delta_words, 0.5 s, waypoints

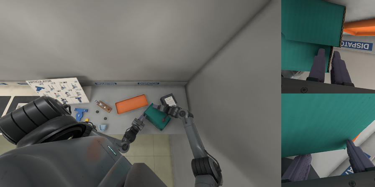R 154 864 188, -48 79 37, -82 -56 12, 70. L 30 848 108, 52 38 77, -82 -3 57, 16. Base. Camera 953, 0 94 35, 100 0 0

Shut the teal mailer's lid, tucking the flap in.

R down 16 near 3 tipnear 1 tipright 1 close 1 L up 33 near 34 tipnear 10 cw 12 tipleft 12 close 3
